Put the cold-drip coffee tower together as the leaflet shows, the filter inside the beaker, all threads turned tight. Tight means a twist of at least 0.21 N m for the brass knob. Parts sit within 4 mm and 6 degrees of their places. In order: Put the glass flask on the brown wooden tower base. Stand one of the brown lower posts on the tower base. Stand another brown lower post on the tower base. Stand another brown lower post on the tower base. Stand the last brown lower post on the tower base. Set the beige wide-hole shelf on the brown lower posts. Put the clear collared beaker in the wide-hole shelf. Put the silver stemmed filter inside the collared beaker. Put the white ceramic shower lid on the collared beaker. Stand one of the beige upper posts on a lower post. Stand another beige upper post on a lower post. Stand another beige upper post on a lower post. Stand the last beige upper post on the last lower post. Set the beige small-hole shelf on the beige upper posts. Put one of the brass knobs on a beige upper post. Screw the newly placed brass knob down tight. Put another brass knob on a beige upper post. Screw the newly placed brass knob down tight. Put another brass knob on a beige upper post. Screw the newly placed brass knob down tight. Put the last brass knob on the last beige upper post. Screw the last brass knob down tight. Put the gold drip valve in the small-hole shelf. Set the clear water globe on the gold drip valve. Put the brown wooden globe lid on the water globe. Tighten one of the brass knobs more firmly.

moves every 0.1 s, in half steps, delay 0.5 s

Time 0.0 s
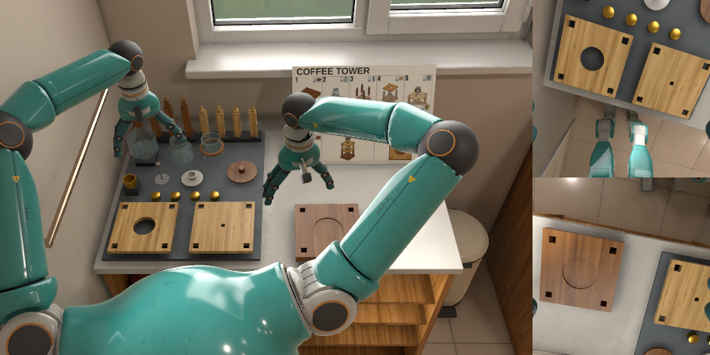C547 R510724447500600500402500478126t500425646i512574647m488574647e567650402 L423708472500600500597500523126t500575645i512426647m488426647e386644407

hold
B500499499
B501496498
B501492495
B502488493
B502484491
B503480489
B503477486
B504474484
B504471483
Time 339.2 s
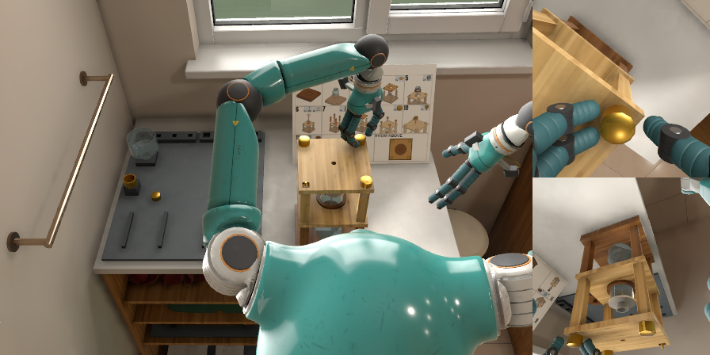C547 R588711444449584519465500406126t500425646i512574647m488574647e674688390 L548718485500600499574501567033t500526646i512476646m488476646e480666456

L499500497498380499500
L499500497500380500500e504472489
L499500497500380500500
L499500497500380500500
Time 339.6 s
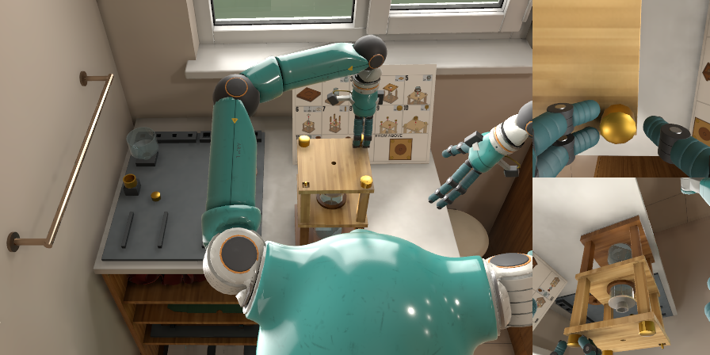C547 R588711444449584519465500406126t500425646i512574647m488574647e674688390 L548717485501600500494500600033t500526646i512476646m488476646e479662454

L501500498500390500500
L501500498500430500500
hold
hold
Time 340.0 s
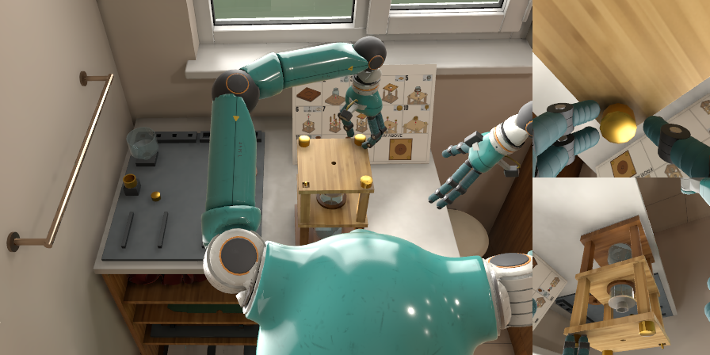C547 R588711444449584519465500406126t500425646i512574647m488574647e674688390 L547718484501600501418500558033t500526646i512476646m488476646e479658452

L500500500500500500500
L500500500
Lt500497500i500503500m500503500
Lt500496499i500502500m500502500
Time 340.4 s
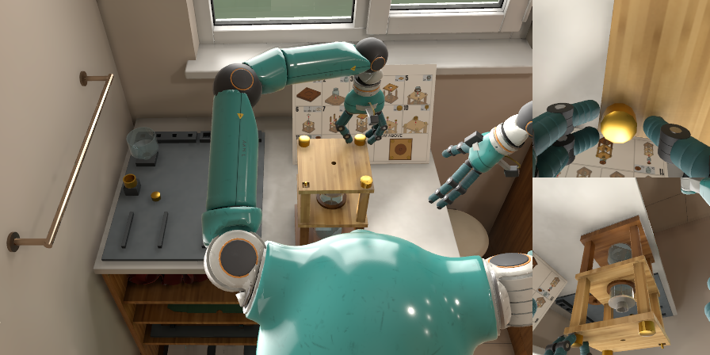C547 R588711444449584519465500406126t500425646i512574647m488574647e674688390 L547717484500600502401501487033t500526646i512476646m488476646e480653450

Lt500498500i500502500m500502500
Lt500496499i500503500m500503500
Lt500498500
L500498500t500496500i500504500m500504500
Lt500496500i500504500m500504500
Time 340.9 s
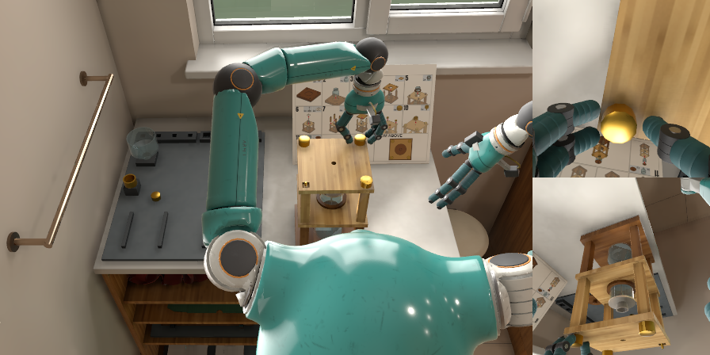C547 R588711444449584519465500406126t500425646i512574647m488574647e674688390 L547717484500600502401501486031t500524646i512477646m488477646e480653450

Li500504500m500505500
Lt500500501i500500501m500501500
Lt500495499i500503499m500504499
Lt500490496i500507497m500507497
Lt500487494i500510496m500510496
L499502502500508500500t500488495i500509497
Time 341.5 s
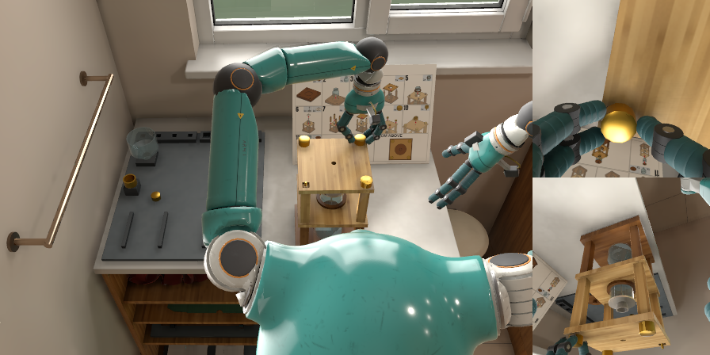C547 R588711444449584519465500406126t500425646i512574647m488574647e674688390 L547717484500600502401501486022t500520645i512481647m488481647e480653450

L499500502500546500500t500487495i500509497m500511496
L499500502500586500500
L499502502500606500500
L501502503500610500500
L501500503500612500500
L501500503500612500500
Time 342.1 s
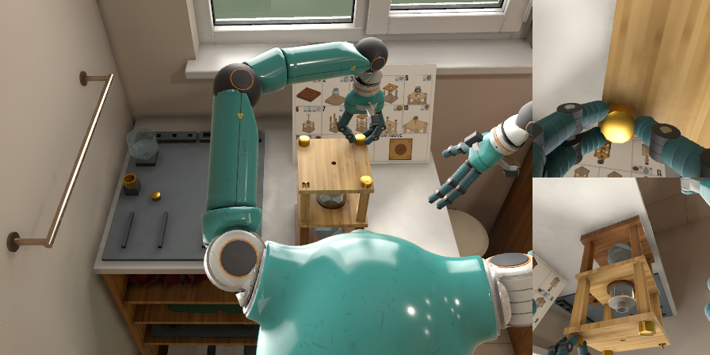C547 R588711444449584519465500406126t500425646i512574647m488574647e674688390 L547717484500600502400500493019t500518645i512482646m488482646e480653450

L501502503500610500500
L502500501500612500500
L502500501500612500500e504512505
L502500501502610501500
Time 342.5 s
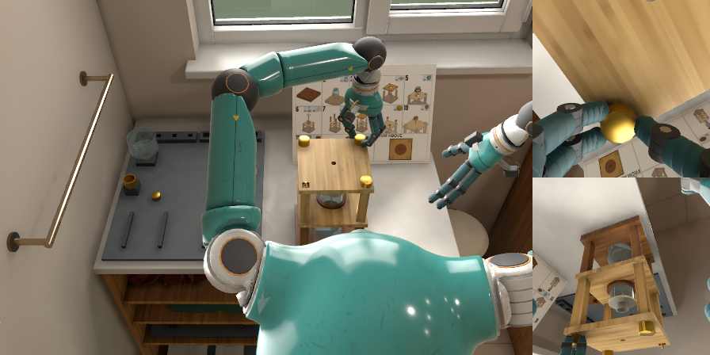C547 R588711444449584519465500406126t500425646i512574647m488574647e674688390 L547717484501600501424501565019t500518645i512483646m488482646e479658453

L502500501502610501500
L502502501500612500500
L503500499500612500500
L503500499500612500500
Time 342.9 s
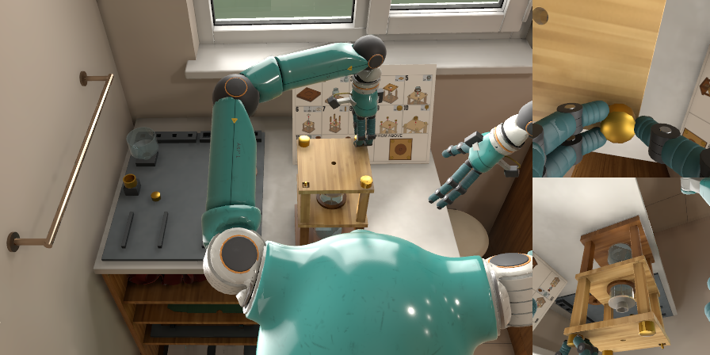C547 R588711444449584519465500406126t500425646i512574647m488574647e674688390 L548718484501600499498501600019t500518645i512483646m488482646e479663455

L503500499501612498500
L501500498501610498500
L501500498500610500500
L501502498500612500500
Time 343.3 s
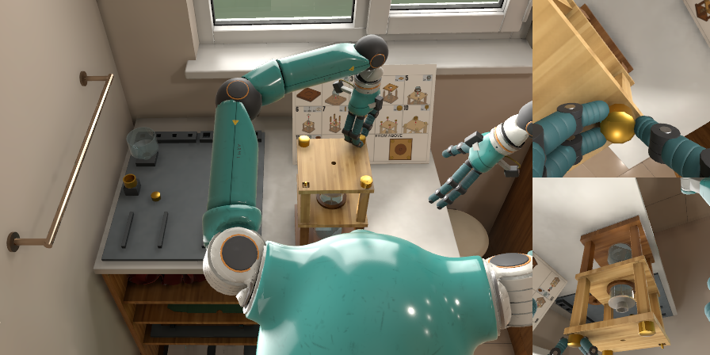C547 R588711444449584519465500406126t500425646i512574647m488574647e674688390 L548718484500600499572501569019t500518645i512483646m488482646e480666456

L501502498500612500500
L498500499500610500500
L498500499500610500500e497504501
L498500499500610500500
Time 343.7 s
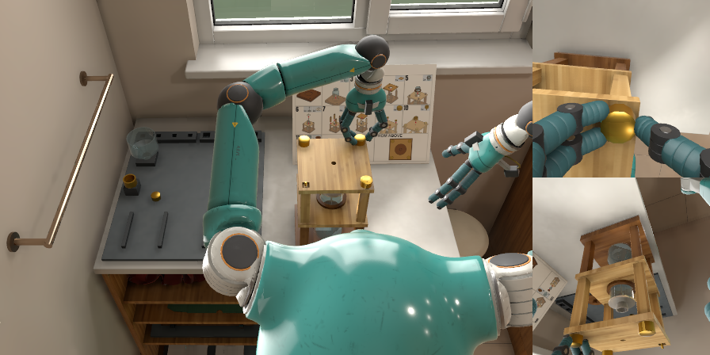C547 R588711444449584519465500406126t500425646i512574647m488574647e674688390 L548718484500600499600500493019t500518645i512483646m488482646e480669457

L498500499500612500500
L498502499500612500500
L497500501500612500500
L497500501500610500500
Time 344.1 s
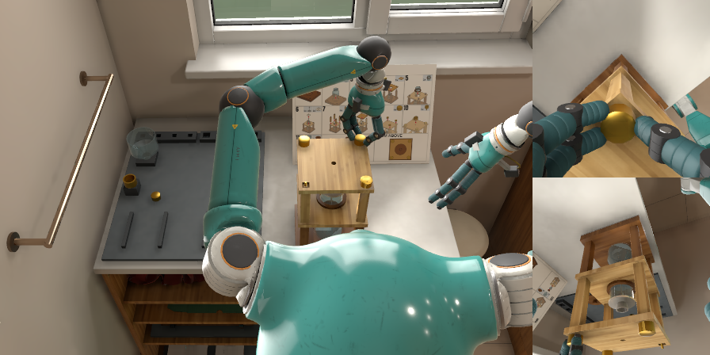C547 R588711444449584519465500406126t500425646i512574647m488574647e674688390 L548718484499600499562500421019t500518645i512483646m488482646e481672458

L497502501500612500500
L497500501500604500500t500491497i500507498m500508498
L499500502500564500500t500497499i500502499m500503499
L500500500500524500500t500501500i500499500m500499500
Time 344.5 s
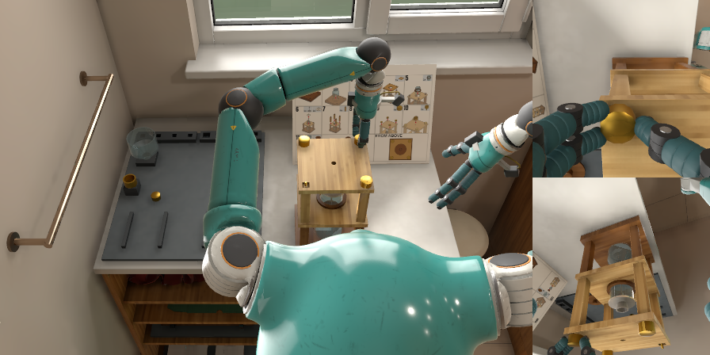C547 R588711444449584519465500406126t500425646i512574647m488574647e674688390 L548718483499600501483501401019t500518645i512483646m488482646e480674458

Lt500502500i500498500m500498500
Lt500503500i500497500m500497500
Lt500504500i500496500m500496500
hold
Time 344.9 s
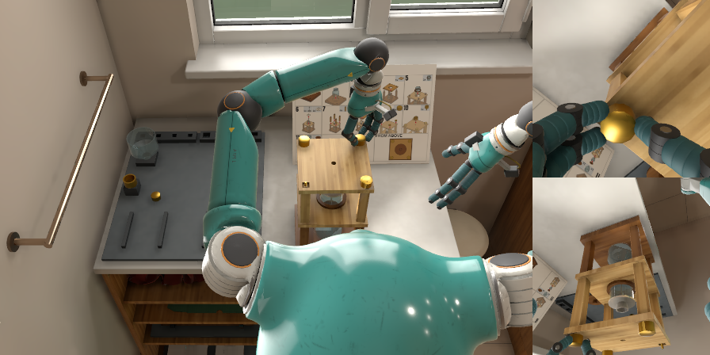C547 R588711444449584519465500406126t500425646i512574647m488574647e674688390 L548718483500600501419501441019t500518645i512483646m488482646e479676459

Lt500503500i500497500
Li500498500
Lm500499500
L500500500500492500500t500501500i500499500
L502500501500450500500
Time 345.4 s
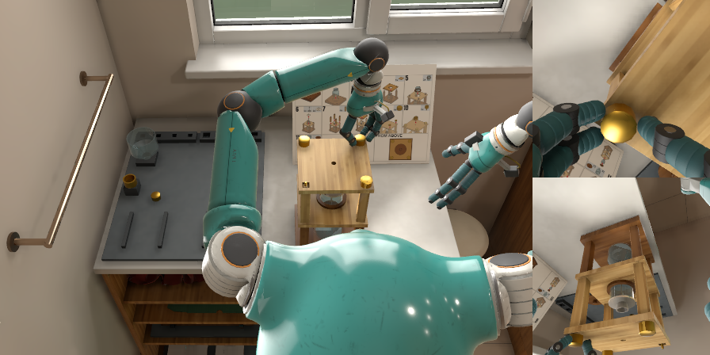C547 R588711444449584519465500406126t500425646i512574647m488574647e674688390 L548718483500600501417501445026t500522645i512479646m488479646e479676459

L502500501500406500500
L503500499500384500500
L503500499500380500500
L502500501500382500500e503484495
L502500501500380500500
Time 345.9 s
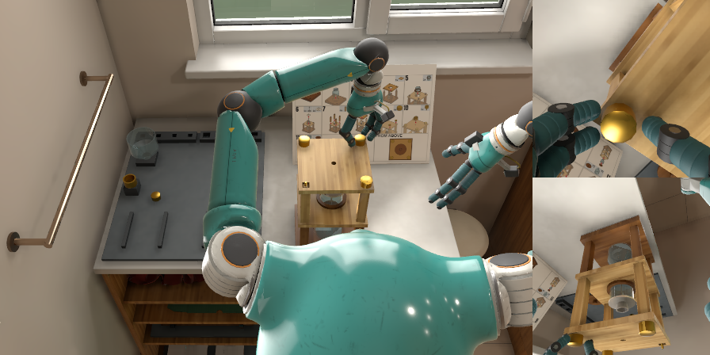C547 R588711444449584519465500406126t500425646i512574647m488574647e674688390 L548718483500600501418500443032t500525645i512476646m488476647e479676459

L502498501500380500500
L502502501498380499500
L501500503500382500500
L500498504500380500500
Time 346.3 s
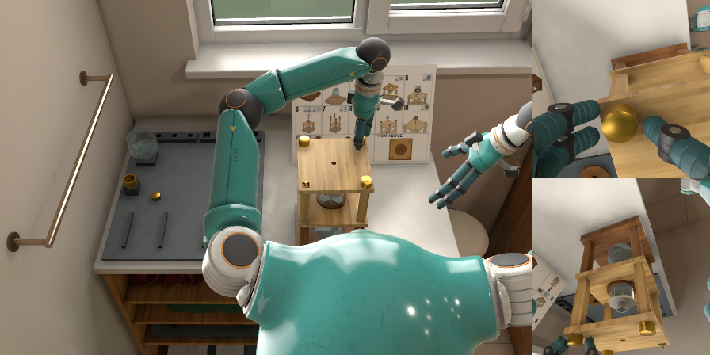C547 R588711444449584519465500406126t500425646i512574647m488574647e674688390 L548718483499600501483501402032t500525645i512476646m488476647e480674458

L501498503500382500500
L499500502500382500500
L499502502500380500500
L499500502500380500500
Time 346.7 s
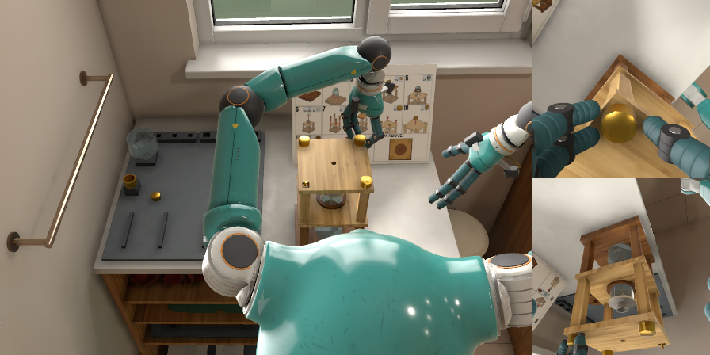C547 R588711444449584519465500406126t500425646i512574647m488574647e674688390 L548718484499600499566500425032t500525645i512476646m488476647e481672457

L499500502500382500500e497478494
L497500501500382500500
L497500501500380500500
L497500498500380500500
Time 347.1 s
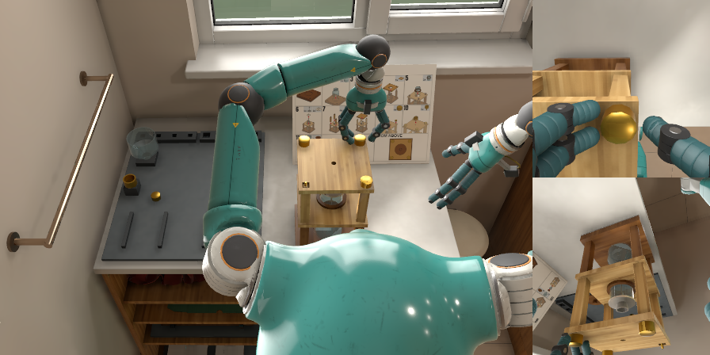C547 R588711444449584519465500406126t500425646i512574647m488574647e674688390 L548718484500600499600500504032t500525645i512476646m488476647e480669457

L497500498500382500500
L498500499500382500500
L498500499497380501500
L499500497498380499500
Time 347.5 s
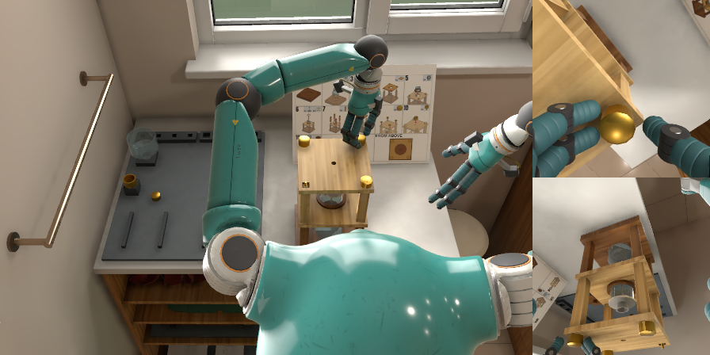C547 R588711444449584519465500406126t500425646i512574647m488574647e674688390 L548718485501600499559500581032t500525645i512476646m488476647e479665456

L499500497500380500500
L499500497500382500500
L501500498500380500500
L501500498500390500500
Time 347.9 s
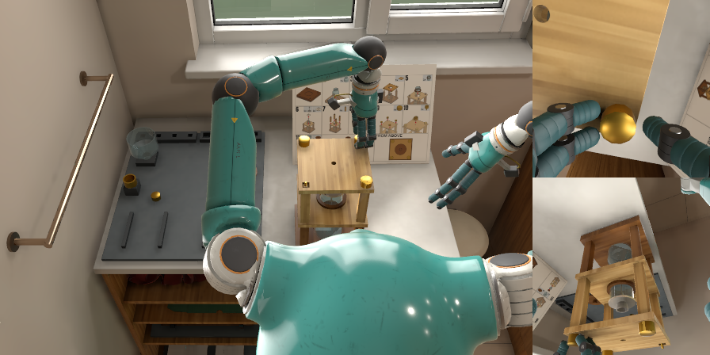C547 R588711444449584519465500406126t500425646i512574647m488574647e674688390 L547718484501600500474500597032t500525645i512476646m488476647e479662454

L501500498500432500500
L500500500500474500500
L500500500
hold
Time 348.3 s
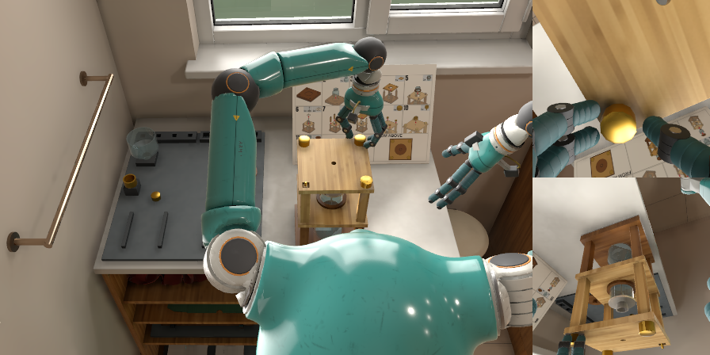C547 R588711444449584519465500406126t500425646i512574647m488574647e674688390 L547718484501600501408500540032t500525645i512476646m488476647e479657452

Lt500498500i500502500m500503500
L498498499t500496499m500503499
L498496499t500497500i500503500m500503500
Lt500496500i500504500m500505500
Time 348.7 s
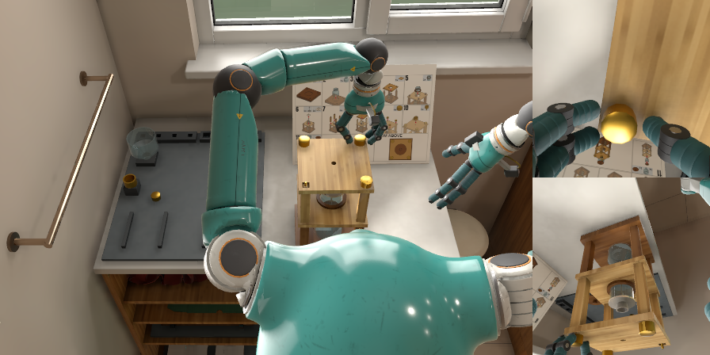C547 R588711444449584519465500406126t500425646i512574647m488574647e674688390 L547718484500600502401501487032t500525645i512476646m488476647e480654451

Li500504500
Lt500496500i500504500m500505500
Lt500496500i500504500m500499500
Lt500501500i500504500
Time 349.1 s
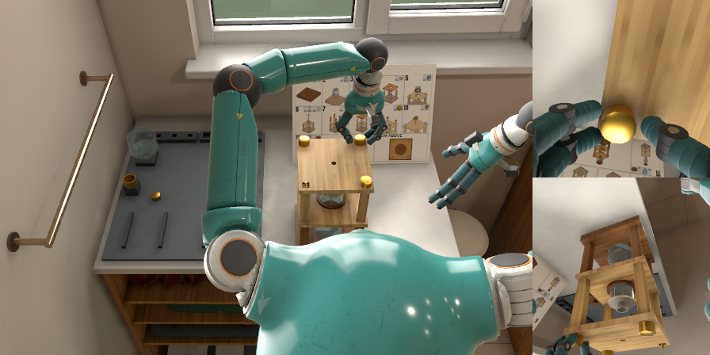C547 R588711444449584519465500406126t500425646i512574647m488574647e674688390 L547717484500600502401500487028t500523645i512477646m488478646e480654451

Lt500498499i500501499m500503499
Lt500493497i500505498m500509497
L500500500500508500500t500491497i500505498m500509498
L499500502500546500500t500491497i500507498m500508498e499504502
L499500502500586500500t500490497i500507498m500508498
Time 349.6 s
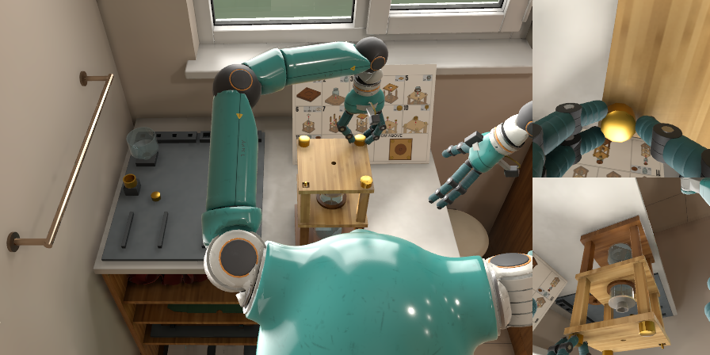C547 R588711444449584519465500406126t500425646i512574647m488574647e674688390 L547717483500600502401500487022t500520645i512482647m488479647e480654451

L498502503500604500500
L498502503500608500500m500509497
L500500504500610500500t500489496i500508497m500510497
L501500503500610500500t500488496i500509497m500511497
L501500503500610500500t500487495i500511496m500512496
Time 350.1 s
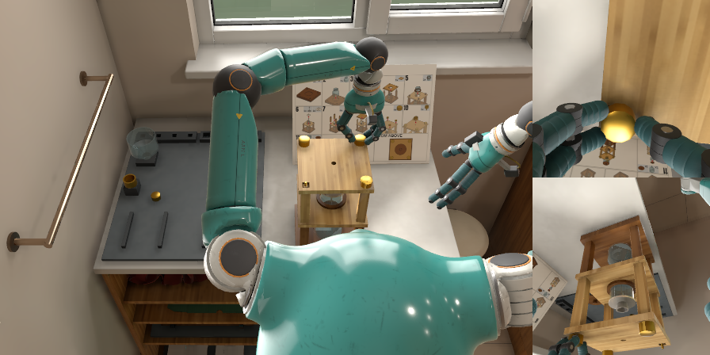C547 R588711444449584519465500406126t500425646i512574647m488574647e674688390 L547717484500600501400500502020t500519645i512482646m488481647e480655451

L501500503500608500500
L501500503500608500500
L502502501500610500500
L503502502502608501500
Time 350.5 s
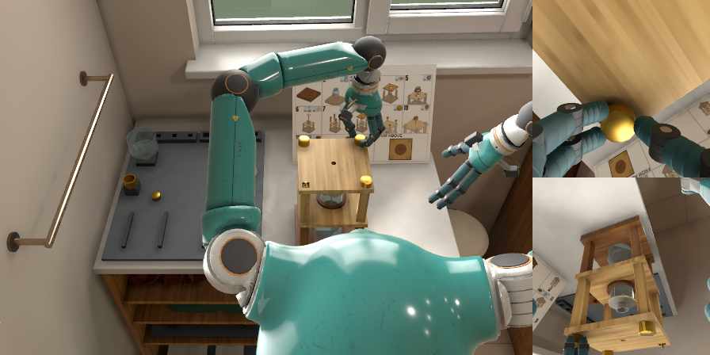C547 R588711444449584519465500406126t500425646i512574647m488574647e674688390 L547717484501600500431501573019t500518645i512483646m488481647e478659453

L503500502501608498500
L502500501500610500500
L502500501500608500500e505506503
L503500499500608500500
